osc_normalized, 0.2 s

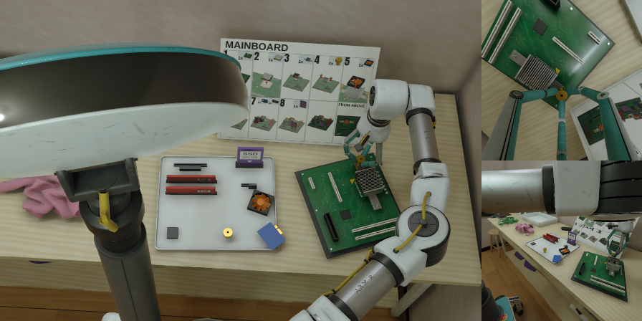R 691 -383 69, 0 0 -100, 83 56 0, 19, tips 0 -16 199, 14 9 200, -14 8 199. Base. Camera -144 -151 1472, 48 6 -88, 17 -99 3

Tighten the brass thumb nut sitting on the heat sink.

[0.003, 0.001, -0.003, 0.001, -0.001, 0.653, 0.76, 0.000, -0.036, 0.007, 0.038, 0.021, 0.011, -0.036, 0.022, 0.011, 0.000, 0.000, 0.000]
